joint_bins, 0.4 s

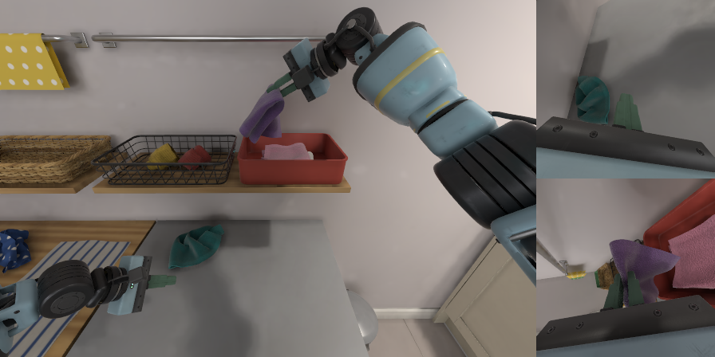R joints 118 7 -55 37 -84 68 44, 698 -16 542, 45 74 -50, 1 -57 -82, 10. L joints 61 70 -65 118 67 -34 -54, 477 254 119, 52 -51 -68, -79 0 -61, 0. Torso joints 486. Base. Head 0 30. Camera 145 0 614, 87 0 -50, 0 -100 0

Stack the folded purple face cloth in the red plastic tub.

115 126 131 130 130 113 125 12 128 128 128 128 128 128 128 0 128 128 128 128 128 128
